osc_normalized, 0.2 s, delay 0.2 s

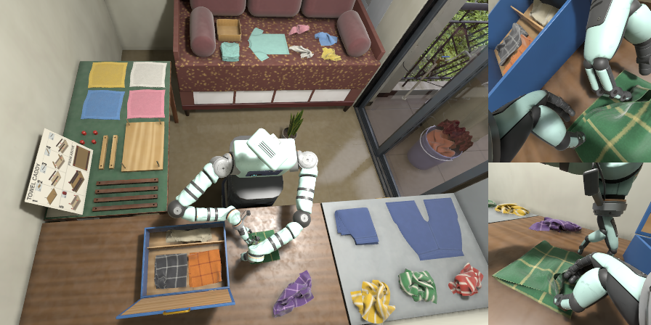R 415 -74 39, -2 56 -83, 100 3 0, 30, tips 13 18 104, 18 61 105, 4 61 105. L 525 -89 34, -2 48 -88, -3 88 48, 31, tips 13 -18 104, 17 -61 106, 3 -61 105. Base. Camera 718 -289 1580, -44 13 -89, 10 99 9

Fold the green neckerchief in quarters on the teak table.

[-0.002, -0.028, 0.076, -0.053, -0.011, 0.055, 0.25, 0.000, 0.000, 0.000, 0.000, 0.000, 0.000, 0.000, 0.000, 0.000, 0.017, -0.034, 0.072, -0.079, -0.005, 0.015, 0.24, 0.000, 0.000, 0.000, 0.000, 0.000, 0.000, 0.000, 0.000, 0.000, 0.000, 0.000, 0.000]
